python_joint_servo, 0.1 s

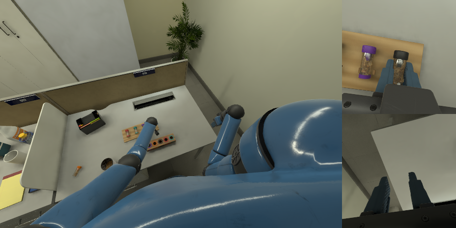R joints 44 -1 124 10 -111 -37, 364 -439 231, 25 -1 -97, 4 100 0, 36. L joints -30 28 46 -21 -51 43, 620 -29 51, 49 4 -87, 5 -100 -1, 22. Torso joints 758. Base. Camera 99 -26 922, 53 -19 -83, -33 -94 0
right.servo_j([0.766, -0.022, 2.162, 0.174, -1.942, -0.649])
right.gripper.move(0.036)
left.servo_j([-0.528, 0.494, 0.795, -0.363, -0.888, 0.748])
left.gripper.move(0.022)
torso.move(0.758)
base.move(0.000, 0.000, 0.000)

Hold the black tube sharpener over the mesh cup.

right.servo_j([0.660, -0.079, 2.220, 0.137, -1.933, -0.507])
left.servo_j([-0.487, 0.370, 1.067, -0.265, -1.007, 0.578])
left.gripper.move(0.014)
